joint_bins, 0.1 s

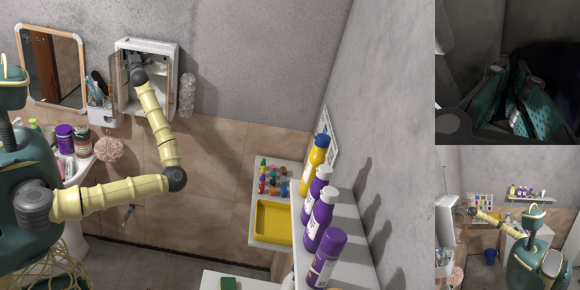R joints 87 11 128 102 63 26 117, 659 308 1521, 21 95 24, 5 24 -97, 8. Torso joints 631. Base. Camera 14 -1268 2110, 52 65 -55, 82 -57 11

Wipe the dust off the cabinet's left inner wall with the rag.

133 129 125 127 124 132 134 9 125 128 128 128
